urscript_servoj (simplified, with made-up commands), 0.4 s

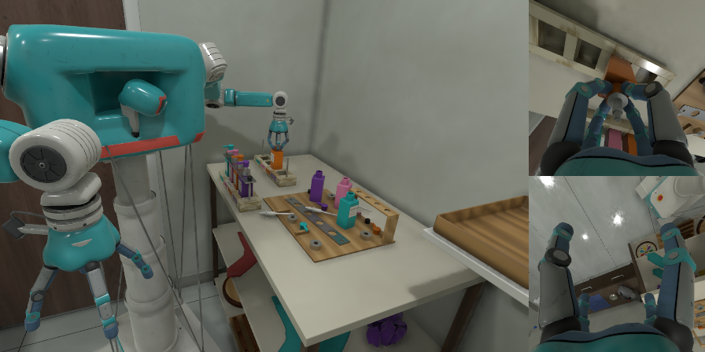R joints 68 46 -69 92 -100 86 148, 485 -202 214, 0 0 -100, 0 100 0, 126, tips 0 -73 123, 72 0 123, 0 72 123, -72 0 123. L joints -55 33 55 105 -117 91 5, -41 660 144, 0 0 -100, 64 77 0, 19, tips 0 16 123, 17 0 123, 0 -17 123, -16 0 123. Torso joints 580. Base. Camera 867 -232 542, -68 62 -40, 66 75 4
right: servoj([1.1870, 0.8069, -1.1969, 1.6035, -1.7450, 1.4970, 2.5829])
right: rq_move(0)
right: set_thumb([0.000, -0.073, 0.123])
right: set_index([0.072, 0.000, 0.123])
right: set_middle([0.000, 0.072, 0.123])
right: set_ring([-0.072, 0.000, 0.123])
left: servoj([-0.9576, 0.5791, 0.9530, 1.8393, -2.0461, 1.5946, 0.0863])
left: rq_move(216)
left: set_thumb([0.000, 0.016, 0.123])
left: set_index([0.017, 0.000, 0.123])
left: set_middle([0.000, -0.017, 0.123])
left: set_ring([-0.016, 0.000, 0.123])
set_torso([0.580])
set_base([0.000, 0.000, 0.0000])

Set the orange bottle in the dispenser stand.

left: servoj([-0.9466, 0.5732, 0.9332, 1.8242, -2.0624, 1.5761, 0.0809])
left: rq_move(246)
left: set_thumb([0.000, 0.000, 0.114])
left: set_index([-0.008, -0.003, 0.108])
left: set_middle([0.001, 0.008, 0.108])
left: set_ring([0.008, -0.003, 0.108])
